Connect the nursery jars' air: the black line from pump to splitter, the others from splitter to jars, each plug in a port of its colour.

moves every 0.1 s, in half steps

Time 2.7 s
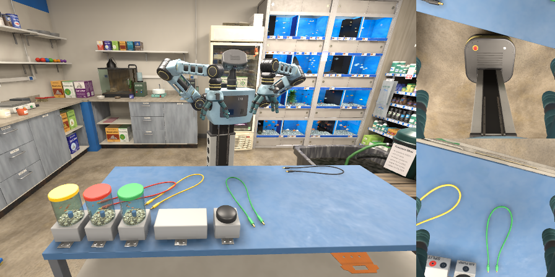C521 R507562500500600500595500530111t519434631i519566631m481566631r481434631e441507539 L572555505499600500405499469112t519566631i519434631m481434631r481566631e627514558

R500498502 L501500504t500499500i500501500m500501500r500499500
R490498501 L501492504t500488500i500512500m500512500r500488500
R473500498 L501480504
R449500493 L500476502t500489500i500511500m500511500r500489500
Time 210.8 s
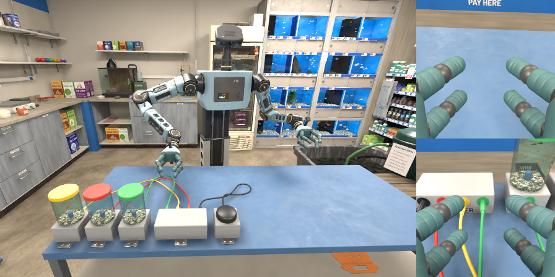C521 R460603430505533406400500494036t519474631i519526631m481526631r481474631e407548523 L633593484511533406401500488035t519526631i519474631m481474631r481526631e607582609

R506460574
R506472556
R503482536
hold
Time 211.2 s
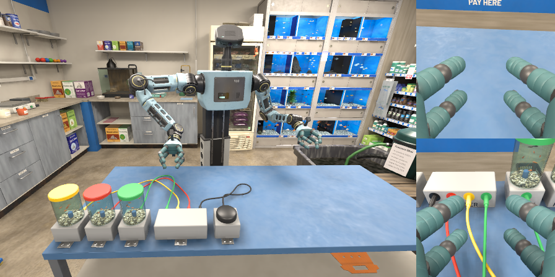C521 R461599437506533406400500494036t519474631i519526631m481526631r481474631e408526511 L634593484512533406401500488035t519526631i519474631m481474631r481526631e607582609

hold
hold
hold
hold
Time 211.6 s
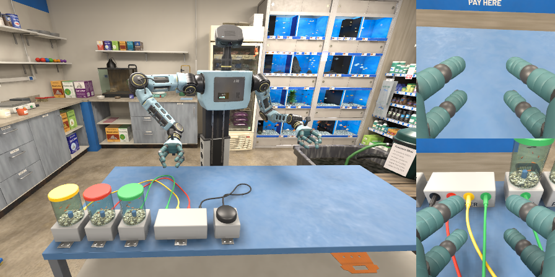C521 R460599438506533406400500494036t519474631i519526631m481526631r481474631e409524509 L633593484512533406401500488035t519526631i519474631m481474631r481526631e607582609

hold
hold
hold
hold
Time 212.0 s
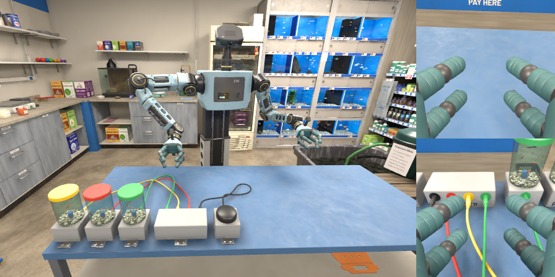C521 R460599438506533406400500494036t519474631i519526631m481526631r481474631e409525509 L634593484512533406401500488035t519526631i519474631m481474631r481526631e607582609

hold
hold
hold
hold
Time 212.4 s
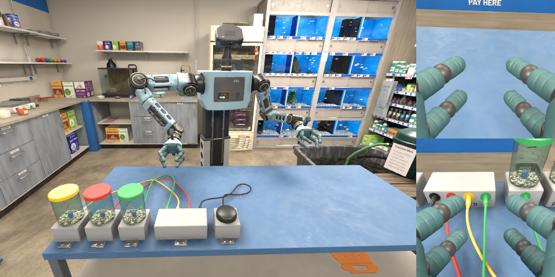C521 R460599438506533406400500494036t519474631i519526631m481526631r481474631e409525509 L634593484512533406401500488035t519526631i519474631m481474631r481526631e607582609

done
